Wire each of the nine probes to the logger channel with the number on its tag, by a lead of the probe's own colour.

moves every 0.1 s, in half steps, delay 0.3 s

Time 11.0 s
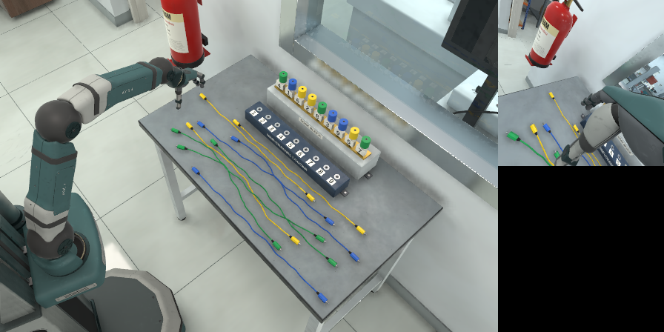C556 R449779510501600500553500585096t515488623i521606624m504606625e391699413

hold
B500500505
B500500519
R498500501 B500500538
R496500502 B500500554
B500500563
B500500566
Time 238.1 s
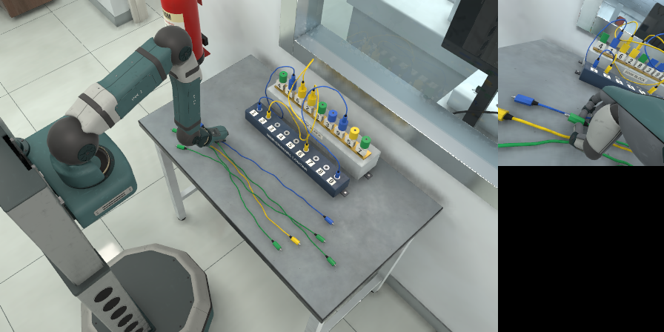C556 R468831500488596525589499546002t518534606i519558608m507543565e451693472

R572456474487484469500t500506497i500494497
R572460474486484467500t500505498
R569462473486486467500i501495497
R569464473485486469500t500504498
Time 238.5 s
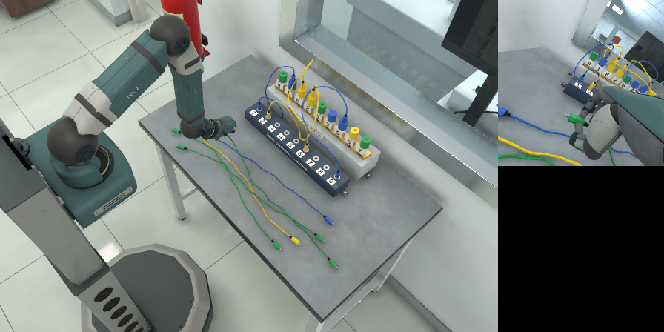C556 R479816496502598520583487554002t518534606i519557608m507545564e453681464

R569464473482486469500i501496498
R567466474482488469500
R566466475482488469500
R567468474481488469500i501495497
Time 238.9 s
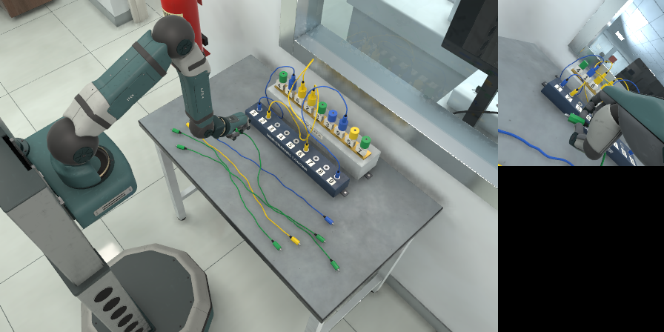C556 R495808490523597511572475564003t518534606i518558608m507545563e456676457

R567472474479490470500
R567474474479490470500
R567476474479492470500t500505498
R567480474479492470500i501494498
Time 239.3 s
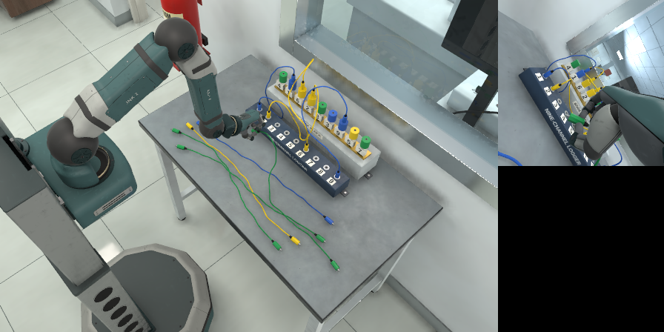C556 R509801485544590501559470575003t518534606i519558608m507545563e459674452

R567482474477492471500i501494497
R567486474475492472500
R569490473475494472500
R571494472475494472500
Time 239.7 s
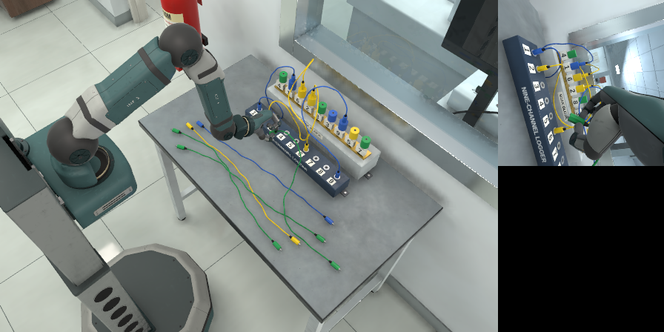C556 R524795479562578492548471583003t518534606i519558608m507545563e462675447

R571500472475496472500
R571506472475496472500
R573510471473498473500i500495498
R573514471472498474500
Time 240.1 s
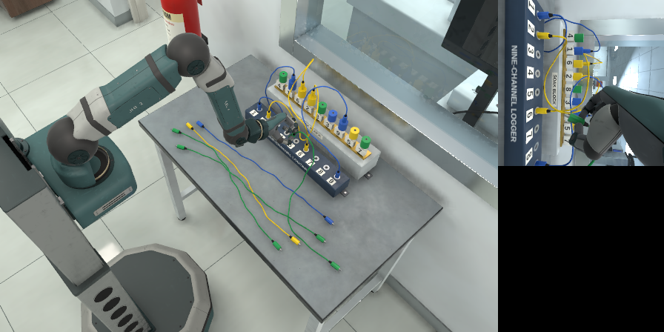C556 R539792474577561482538478590003t518534606i519558608m507545563e466679444

R574524473472498474500
R570534475473500476500
R555554480480500481500t500504498
R536570487485500487500
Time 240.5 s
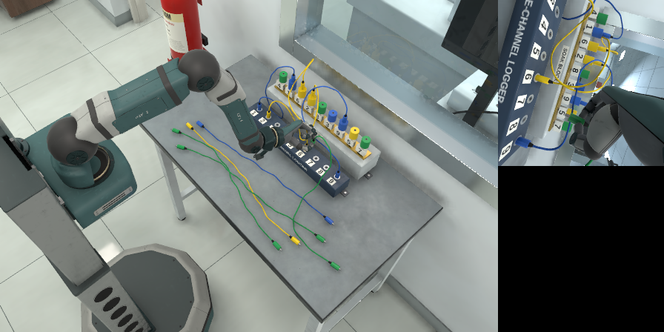C556 R555793467588541474533489594003t518534606i518558608m507545563e471689441

R516572492
R504560498m500500501
R498536501
R499514503500500500500m500499501
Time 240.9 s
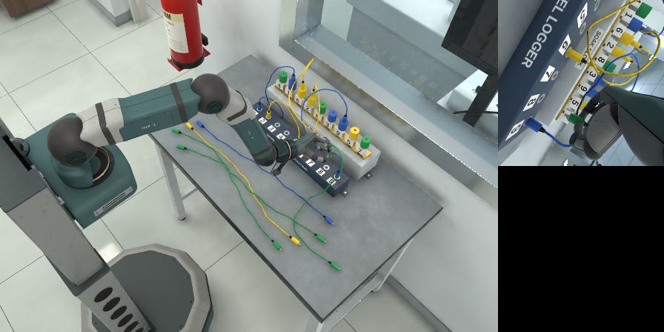C556 R567803463592523469532499595003t518534606i518558608m507545563e476707439

hold
hold
hold
hold
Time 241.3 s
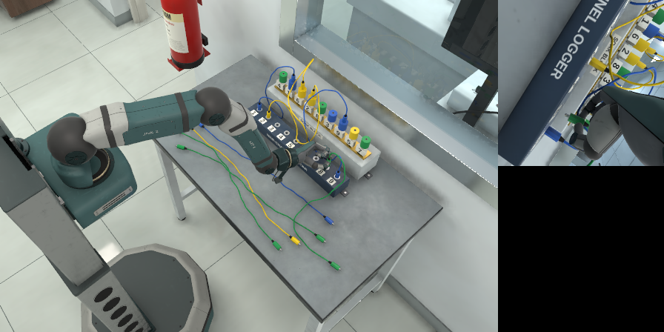C556 R568811462592522469532500595003t518534606i518558608m507545564e476716439

hold
hold
R498504501508502498500
R498508501517502498500
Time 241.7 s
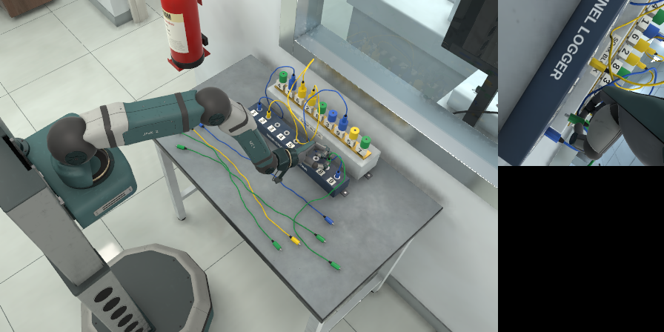C556 R568811463592523469532500595003t518534606i518558608m507544564e476716439

R496510502520502499500
R498508501517502498500
R498506501511502499500
R500506500
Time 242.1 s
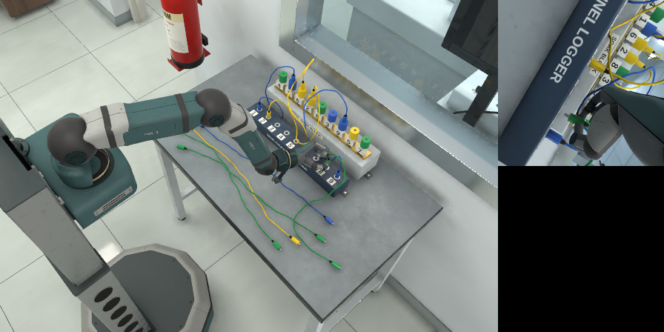C556 R568812463592523469532496595003t518534606i518558608m507544564e476717439

R500506500500500500500
R500510500
R500510500
R499508498
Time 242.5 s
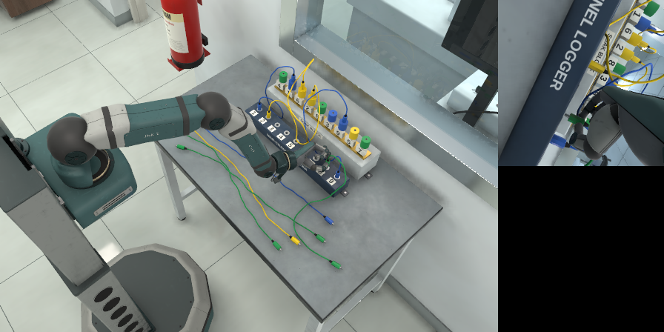C556 R568814463592526471534486593003t518534606i518558608m507544564e476720438

R499506498
Rt501506498i501493497m500500501
R500504500t502513493i503487492m500500502
Rt503521487i505480486m500500501
